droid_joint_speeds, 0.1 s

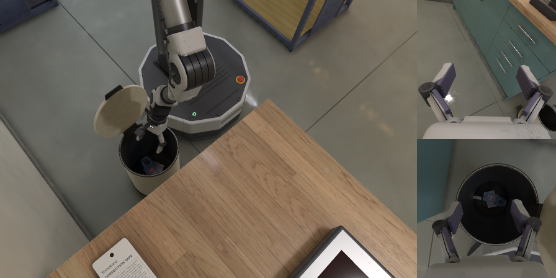R joints 54 14 83 -155 -42 43, 246 -447 468, 10 -43 -90, -96 -27 3, 79. L joints 125 45 117 112 -49 7, 580 316 962, 78 -53 -32, -46 -84 28, 96. Torso joints 679. Camera 710 -659 1593, -27 32 -91, 67 74 6

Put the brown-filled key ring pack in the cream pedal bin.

[0.23, 0.07, 0.30, -0.15, -0.16, 0.04, 0.18, 0.01, 0.00, 0.01, 0.00, 0.00, 0.00, 0.00, -0.001]
